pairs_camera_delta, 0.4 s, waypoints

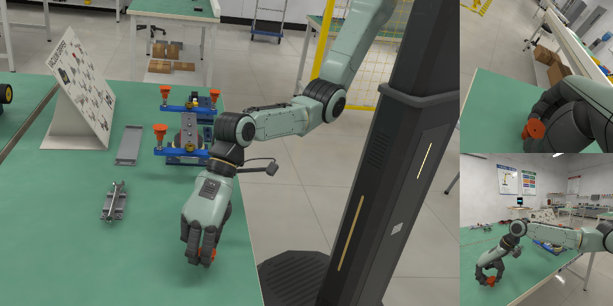R -47 206 841, -13 89 44, -38 37 -85, 22, tips 20 36 148, 30 78 149, 8 77 149, -14 49 72. Base. Camera 1432, 11 -87 -48

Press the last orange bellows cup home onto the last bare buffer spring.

position x=+2 y=-22 z=+16 rotation rx=-0.5 ry=+2.6 rz=+1.6 grip=-15 thumb thumb_x=+1 thumb_y=+7 thumb_z=-2 index index_x=+0 index_y=-3 index_z=-1 middle middle_x=+0 middle_y=-3 middle_z=-1 ring ring_x=+0 ring_y=+1 ring_z=-4 | base forward=+0 left=+0 turn_left=+0.0
